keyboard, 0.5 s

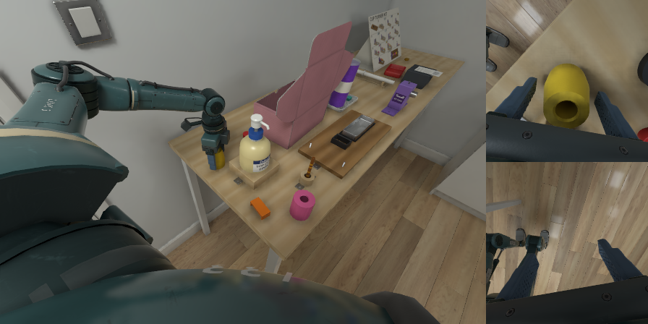R 486 306 13, 0 100 -1, 94 0 -33, 84. L -88 502 511, -1 100 0, 23 0 97, 82. Base. Head 35 46. Camera 534, 0 72 70, 100 0 0

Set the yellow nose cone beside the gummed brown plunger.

L> f12
